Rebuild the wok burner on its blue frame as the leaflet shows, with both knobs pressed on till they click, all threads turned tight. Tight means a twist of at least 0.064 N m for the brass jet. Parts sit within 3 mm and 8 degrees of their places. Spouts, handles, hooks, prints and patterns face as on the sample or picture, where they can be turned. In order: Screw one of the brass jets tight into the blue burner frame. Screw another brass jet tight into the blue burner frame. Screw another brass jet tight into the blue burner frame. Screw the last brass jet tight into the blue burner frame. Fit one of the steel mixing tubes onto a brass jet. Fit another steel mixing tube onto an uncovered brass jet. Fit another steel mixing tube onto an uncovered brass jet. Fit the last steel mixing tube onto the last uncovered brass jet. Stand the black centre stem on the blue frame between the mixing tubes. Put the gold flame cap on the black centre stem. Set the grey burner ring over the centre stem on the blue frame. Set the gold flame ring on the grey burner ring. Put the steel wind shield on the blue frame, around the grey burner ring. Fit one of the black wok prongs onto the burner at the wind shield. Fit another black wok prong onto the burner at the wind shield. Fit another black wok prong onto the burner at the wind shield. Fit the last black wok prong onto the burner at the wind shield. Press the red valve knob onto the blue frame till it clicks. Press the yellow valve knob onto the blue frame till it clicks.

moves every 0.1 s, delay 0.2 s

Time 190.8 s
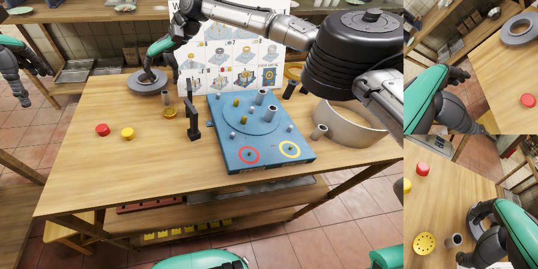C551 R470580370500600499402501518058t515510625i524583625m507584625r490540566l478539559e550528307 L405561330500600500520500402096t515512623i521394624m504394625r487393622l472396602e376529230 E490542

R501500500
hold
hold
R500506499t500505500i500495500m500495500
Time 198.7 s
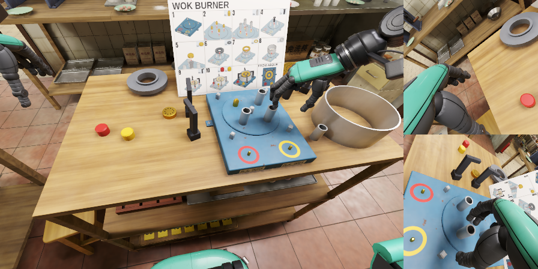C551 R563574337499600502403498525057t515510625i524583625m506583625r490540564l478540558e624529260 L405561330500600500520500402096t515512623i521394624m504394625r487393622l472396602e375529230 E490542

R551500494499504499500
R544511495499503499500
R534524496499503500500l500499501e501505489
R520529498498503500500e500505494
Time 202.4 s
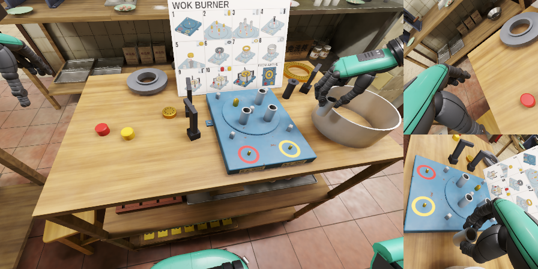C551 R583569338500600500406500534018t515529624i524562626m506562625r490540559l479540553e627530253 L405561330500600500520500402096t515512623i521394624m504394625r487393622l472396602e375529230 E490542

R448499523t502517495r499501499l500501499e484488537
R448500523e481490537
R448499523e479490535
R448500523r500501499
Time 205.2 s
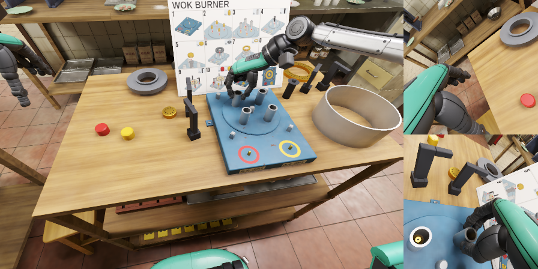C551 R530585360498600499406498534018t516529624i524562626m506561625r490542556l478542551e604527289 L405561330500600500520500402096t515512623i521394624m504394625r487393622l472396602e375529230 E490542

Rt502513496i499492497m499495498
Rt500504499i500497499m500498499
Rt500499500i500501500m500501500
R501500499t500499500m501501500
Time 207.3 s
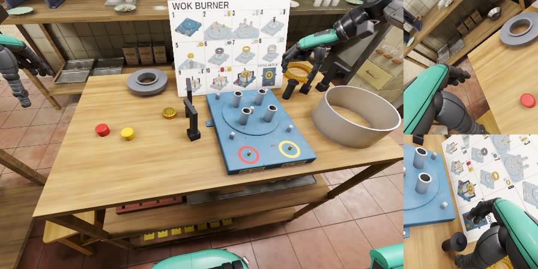C551 R583577383499600500413500549066t514506625i524587626m506587625r490540566l478539559e600528292 L405561330500600500520500402096t515512623i521394624m504394625r487393622l472396602e375529230 E490542

hold
hold
R500507498t501502500i500499500m500497500
R500515497t501504500i500497500m500495500
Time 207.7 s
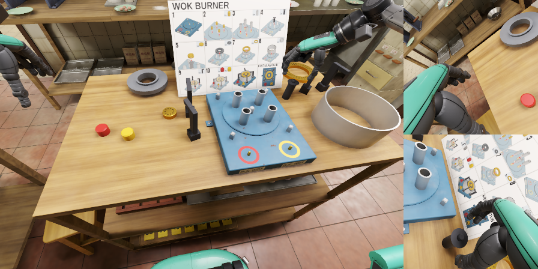C551 R584578384500600500413500549066t514506625i524587626m506587625r490540566l478539560e600529293 L405561330500600500520500402096t515512623i521394624m504394625r487393622l472396602e375529230 E490542

R501519498t500504500m500495500
R500519499t500504500i500497500m500495500
R500518500t500504500i500497500m500495500
R500517499t500504500i500496500m500495500
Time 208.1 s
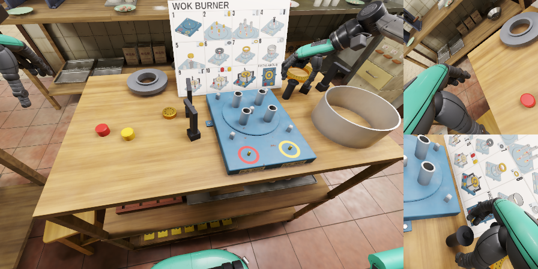C551 R584584383500600500413500549059t515509625i524585626m506582625r490540566l478539560e601531292 L405561330500600500520500402096t515512623i521394624m504394625r487393622l472396602e375529230 E490542

R500510499t500504500i500496500m500495500
Rt500504500i500495500m500495500
Rt500504500i500495500m500495500
Rt500504500i500494500m500495500
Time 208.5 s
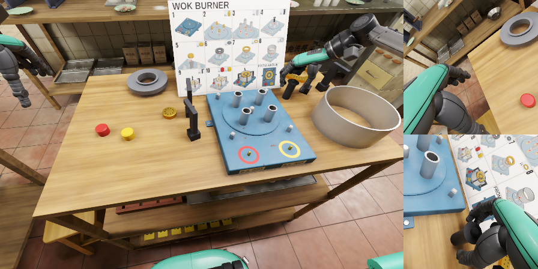C551 R584589383500600499413500549049t515514625i524580626m506576625r490540566l478539560e600534292 L405561330500600500520500402096t515512623i521394624m504394625r487393622l472396602e375529230 E490542

Rt500504500i500494500m500495500
Rt500504500i500493500m500495500
Rt500505500i500493500m500495500
Rt500505500i500493500m500494500
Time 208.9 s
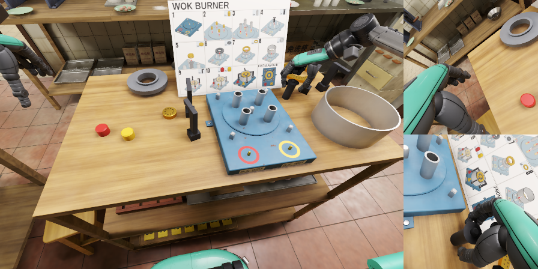C551 R584589383500600500413500549038t515518625i524573626m506570625r490540566l478539560e601534292 L405561330500600500520500402096t515512623i521394624m504394625r487393622l472396602e375529230 E490542

Rt500505500i500493500m500500499
R500500500t500505500i500493500
Rt500505500i500493500m500502500
Rt500502499i500496499m500499500
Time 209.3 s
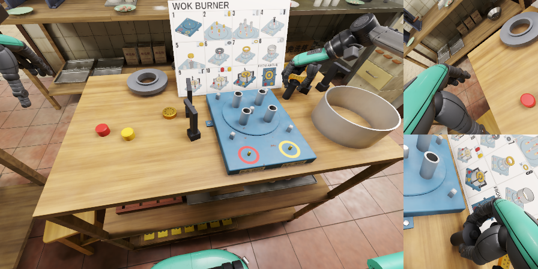C551 R584589383500600500413500549025t515524625i524564626m506566625r490540566l478539560e601534292 L405561330500600500520500402096t515512623i521394624m504394625r487393622l472396602e375529230 E490542

Rt500507498i499494497m500496499r500500499l501500499
R500494500500502500500t501514496i498491496m500493498r500500497l501500497
R500482499500506500500t502518495i498490496m500493497
R496468497500510500500t502515496i498491497m500495498r500500497l501500497e516482486
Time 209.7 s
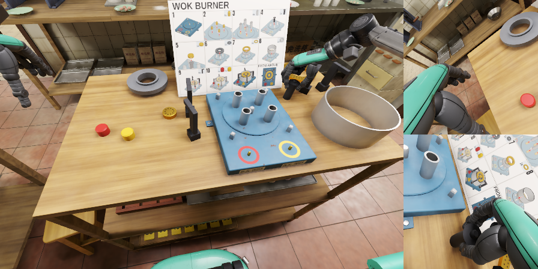C551 R584589383500600499413500549022t515526624i524562626m506565625r490540566l479539559e600534292 L405561330500600500520500402096t515512623i521394624m504394625r487393622l472396602e375529230 E490542

R490457492500514500500t503516496i498490497m499494498r500500497e522477478
R480456486500517500500r500500497l500500498
R471461479500518500500r500500497l500500498
R464472473500518500500r500500497l500500498
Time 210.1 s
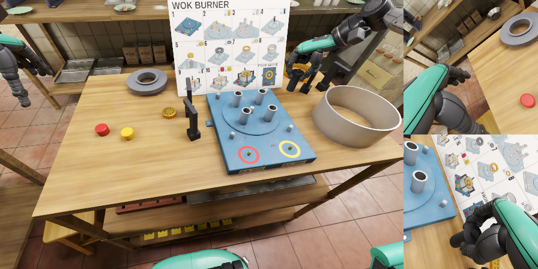C551 R582576381500600499422500562020t515528624i524562626m506564624r490540562l479539555e606528287 L405561330500600500520500402096t515512623i521394624m504394625r487393622l472396602e375529230 E490542

R460479470500518500500
R457484469500518500500r500501498l500501498
R456485469500518500500
R456487468499518501500e502493493
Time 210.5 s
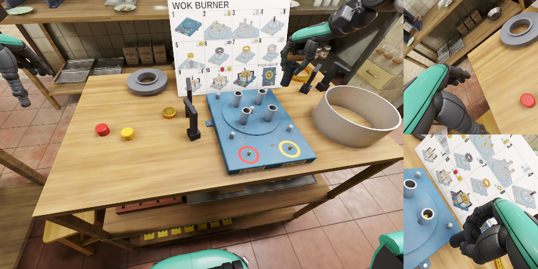C551 R568566370500600500440500580020t515528624i524562626m506564625r490540559l479539553e615523276 L405561330500600500520500402096t515512623i521394624m504394625r487393622l472396602e375529230 E490542

R457488468499518501500r499501499l500501499e500492497
R461498471499518500500e497492503
R467516475499518500500e495497507
R476525483500515500500r500502499
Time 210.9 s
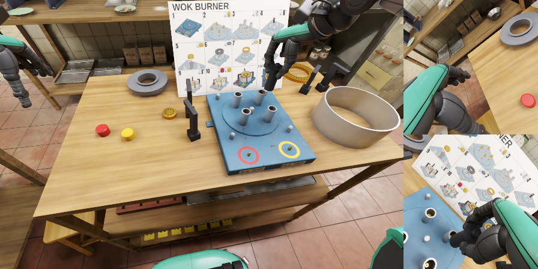C551 R550562358500600500462500592020t515528624i524562626m506564625r490541557l478541551e617521273 L405561331500600500520500402096t515512623i521394624m504394625r487393622l472396602e375529230 E490542

R488527491499512500500
R497518497499508500500
R500509499
hold
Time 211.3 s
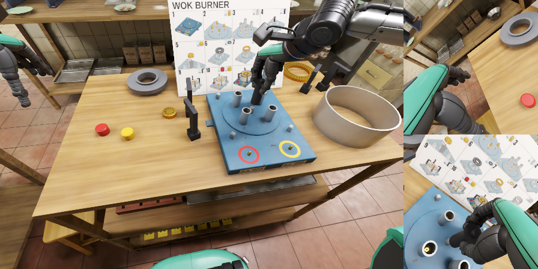C551 R542571352500600500481500598020t516528624i524562626m506564625r490543556l478541551e615520275 L405561330500600500520500402096t515512623i521394624m504394625r487393622l472396602e375529230 E490542

hold
hold
R499502500502500500500
R498505500504500500500
R499508500
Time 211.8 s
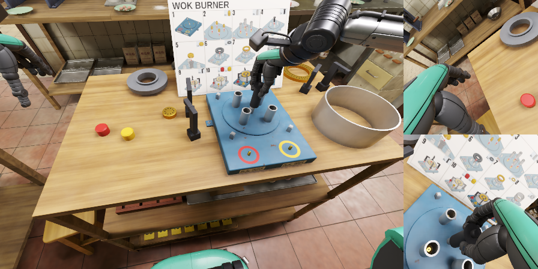C551 R542572352500600499482501598020t516528624i524562626m506564625r490543556l478541551e615521276 L405561330500600500520500402096t515512623i521394624m504394625r487393622l472396602e375529230 E490542

R500508500
R500509499
R499509499
R500509499
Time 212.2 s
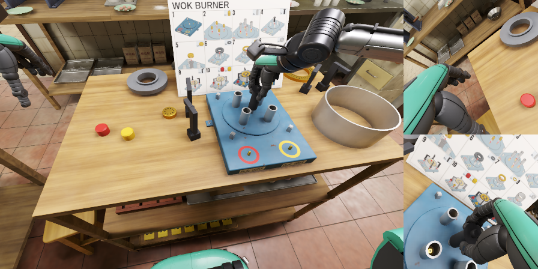C551 R542576352500600503482497598020t516528624i524562626m506564625r490543556l478541551e615522276 L405561330500600500520500402096t515512623i521394624m504394625r487393622l472396602e375529230 E490542

R500509500t501515496l500501500
R500507500
R500505500
R500502499
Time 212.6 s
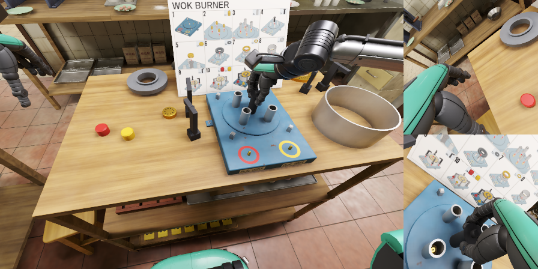C551 R542580352500600503482497598020t515528624i524562626m506564625r490543556l478542551e615523276 L405561330500600500520500402096t515512623i521394624m504394625r487393622l472396602e375529230 E490542

hold
hold
hold
R500499500
hold
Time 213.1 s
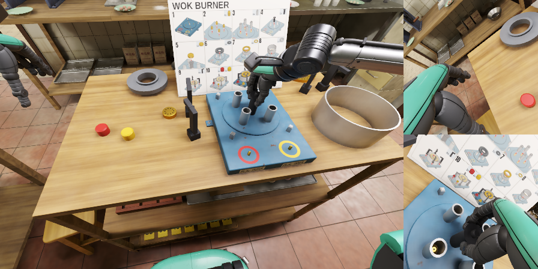C551 R542581352500600503482497598020t515528624i524562626m506564625r490543556l478542551e615524276 L405561330500600500520500402096t515512623i521394624m504394625r487393622l472396602e375529230 E490542

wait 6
R500501500t502511498i498492498m500495498
Rt500503499i499498499m500499499
Rt500499500i500501500m500501500
Rt500499500i500501500m500502500
Rt500498500i500502500m500502500
R500501499t500498500i500503500m500503500
Rt500494500i500508500m500506501r500499502l500499501
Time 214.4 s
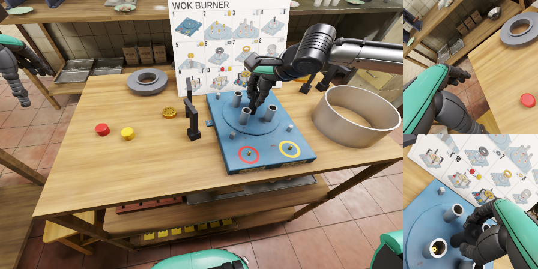C551 R542581352500600503482497598024t515526624i524563626m506566624r490543556l478542551e615524276 L405561330500600500520500402096t515512623i521394624m504394625r487393622l472396602e375529230 E490542

R500498500t500489500i500514500m500511501r500497503l500498503
R500488500500497500500t501485500i500517499m500515500r500498506l501498506
R497477501500493500500t501483500i500517499m501518500r500499504l501499504
R484472502500488500500t500483500i500517500m501518500r500500503
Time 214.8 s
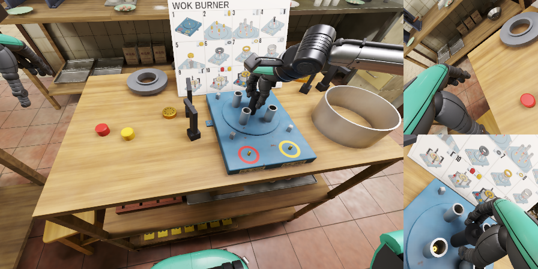C551 R542581352500600503482497598037t514520624i524572626m506573625r490541558l478541552e615524276 L405561330500600500520500402096t515512623i521394624m504394625r487393622l472396602e375529230 E490542

R468474503500485501500t500490500m500511500r500500502l500500502
R455481503500483501500m500505500r500500502
R449487504499483500500r500500502e475486528
R447491504499483500500r500500502l500500501e470486529
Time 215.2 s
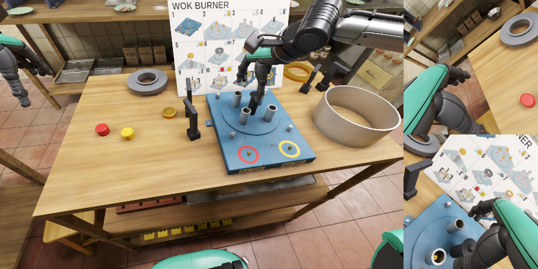C551 R533570353499600503465497594080t515499624i524594626m506594625r490540563l478540557e613521278 L405561330500600500520500402096t515512623i521394624m504394625r487393622l472396602e375529230 E490542

R446491504500484500500r500500502e468488527
R446492503500484500500e466493526
R447491504500483501500l501500501e464495525
R447491504500483501500e462496523
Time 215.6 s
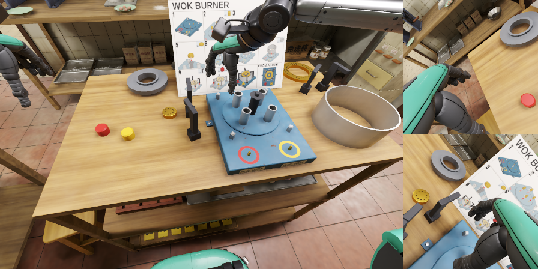C551 R512567354500600501444499583081t515499624i524595626m506595625r490540565l478540559e601516289 L405561330500600500520500402096t515512623i521394624m504394625r487393622l472396602e375529230 E490542

R447493504500483501500l501499501e461499521
R447499503500484500500e459504520
R450508503500484500500e459509518
R460526502500483500500e465516515
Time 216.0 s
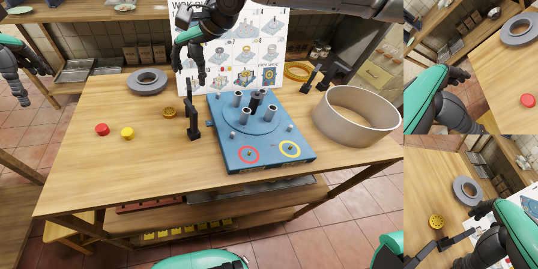C551 R490563355499600501426499567081t515499624i524595626m506595625r490540566l479539560e586514299 L405561330500600500520500402096t515512623i521394624m504394625r487393622l472396602e375529230 E490542

R473539502500483501500
R487549501500484501500
R496549500500485501500
R501541500500488501500
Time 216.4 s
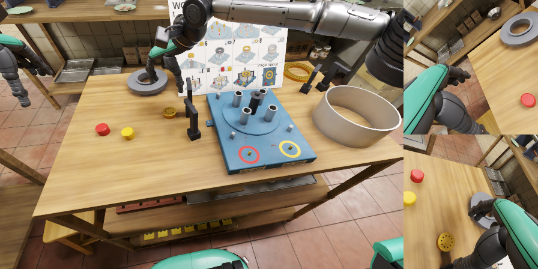C551 R475575356500600500412500548081t515499624i524595626m506595625r490540566l479539560e572520305 L405561330500600500520500402096t515512623i521394624m504394625r487393622l472396602e376529230 E490542

R501529500500491500500
R500515500
hold
hold
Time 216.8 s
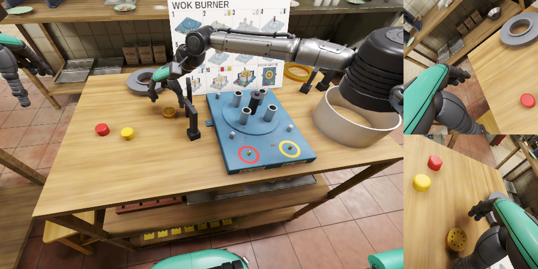C551 R475590356500600500406500533081t515499624i524595626m506595625r490540566l479539560e569531306 L405561330500600500520500402096t515512623i521394624m504394625r487393622l472396602e375529230 E490542

hold
R501506500t500503500i500499500m500497500e500499500
R501512500t500505500i500496500m500495500
R500516500t500505500
R500515501t500505500i500496500m500495500
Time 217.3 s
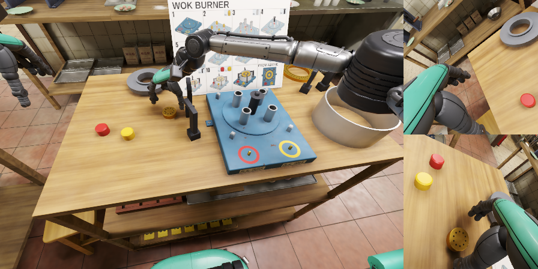C551 R475591356500600500406500533079t515500624i524595626m506594625r490540566l479539560e569532306 L405561330500600500520500402096t515512623i521394624m504394625r487393622l472396602e375529230 E490542

R500515500t500505500i500496500m500495500
R501513499t500505500i500496500m500495500
R500508499t500505500i500496500m500495500
R500503500t500504500i500496500m500495500
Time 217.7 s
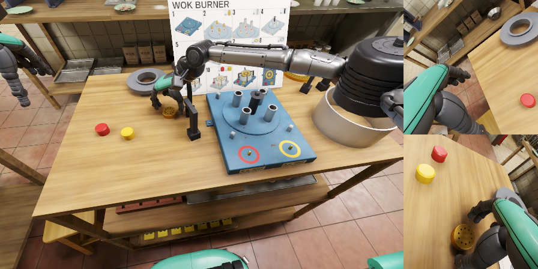C551 R475598356500600500406500533067t515506624i524589626m506588625r490540566l479539560e568535306 L405561330500600500520500402096t515512623i521394624m504394625r487393622l472396602e375529230 E490542

Rt500504500i500496500m500495500
Rt500504500i500496500m500495500
Rt500504500i500496500m500495500
Rt500504500i500495500m500495500
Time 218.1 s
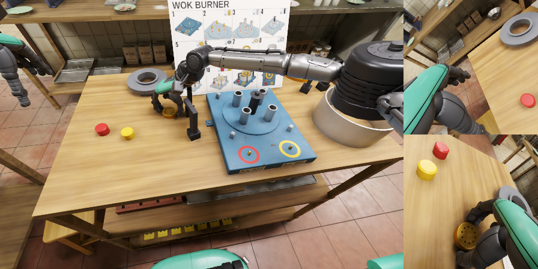C551 R475600356500600500406500534057t515511624i524585626m506582625r490540566l479539560e568536306 L405561330500600500520500402096t515512623i521394624m504394625r487393622l472396602e375529230 E490542

Rt500504500i500495500m500495500
Rt500504500i500495500m500495500
Rt500504500i500494500m500500499
Rt500499500i500494500
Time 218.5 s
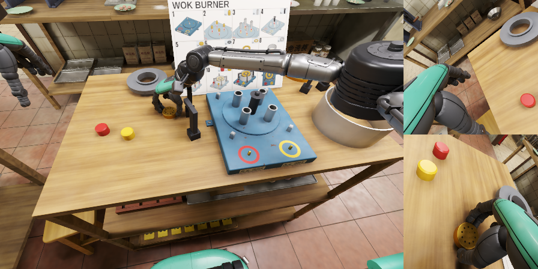C551 R475600356500600500406500534046t515516624i524578626m506576626r490540566l479539560e568536306 L405561330500600500520500402096t515512623i521394624m504394625r487393622l472396602e375529230 E490542

Rt500501500i500499500m500498500
R501499500500499501500t500509499i499496499m500494499r500500499l500500499
Rt501516497i499494498m500492498r500500497l500500497
R500494500t501519496i499492498m500491497
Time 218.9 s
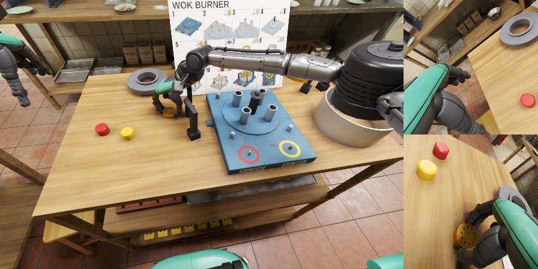C551 R475600356500600500406500534044t515515625i524574626m506575625r490540566l479539560e568536306 L405561330500600500520500402096t515512623i521394624m504394625r487393622l472396602e375529230 E490542

R500483500r500500497l501500497
R500467500i499491499m500491498r500500497e503483500
R500454500500499500500r500500497l501501498e503478500
R502447500r500500497l500500498e502476500
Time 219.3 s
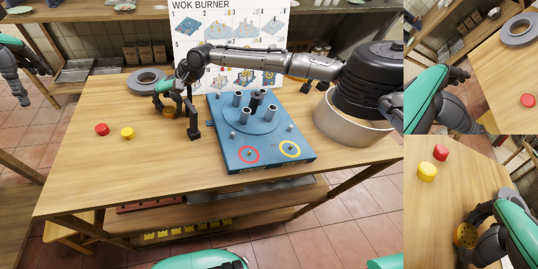C551 R475597356500600500405500533040t515518624i524574625m506574625r490540563l479539557e568535306 L405561330500600500520500402096t515512623i521394624m504394625r487393622l472396602e375529230 E490542

R505446499500499500500e506478498
R515450499500499500500r500501497l500500498e513480496
R528458498e524484492
R541470497500499500500
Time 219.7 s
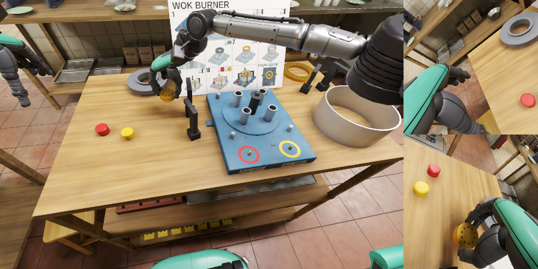C551 R475581356500600500405500532040t515518624i524574626m506573625r490540560l479539554e570526306 L405561330500600500520500402096t515512623i521394624m504394625r487393622l472396602e376529230 E490542

R550482497r499501499l500501499
R554494496499498499500
R555499496e538502481
R554501496r500501499l500501499
